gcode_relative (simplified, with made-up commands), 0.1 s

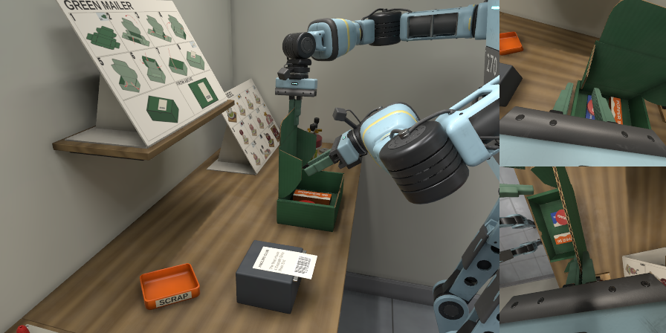R 549 -91 989, 1 14 -99, 100 0 1, 2. L 463 82 923, 81 0 -59, 0 -100 0, 36. Base. Camera 325 967 1286, 30 -88 -38, -95 -32 -2

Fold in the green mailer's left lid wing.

T1 G91 G1 X0.0 Y0.0 Z0.0 A0.0 B0.0 C0.0 S0.0
